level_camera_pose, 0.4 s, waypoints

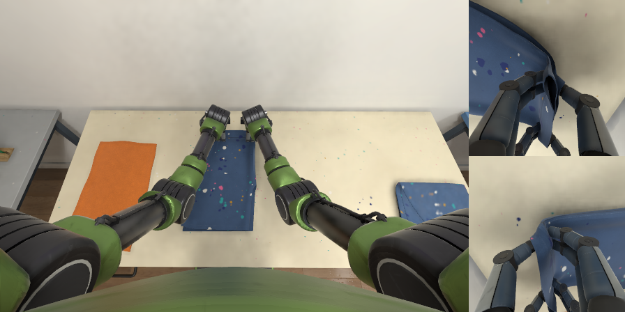R 71 864 537, 0 100 -5, 0 -5 -100, 2, tips 0 -10 143, 12 9 145, -12 9 145. L -59 863 537, 0 100 -5, 1 5 100, 0, tips 0 11 144, 12 -6 146, -12 -7 146. Base. Head 0 63. Camera 1723, 0 89 45, 100 0 0
R518716384500600495500495400002t500500500i500500500m500500500 L485716384500600495501505600000t500500500i500500500m500500500 B500500500 E500500

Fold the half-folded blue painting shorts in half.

R518708380501600502500502400000t500527484i500479490m500478489 L485708380500600502501498600000t500472483i500524486m500523487
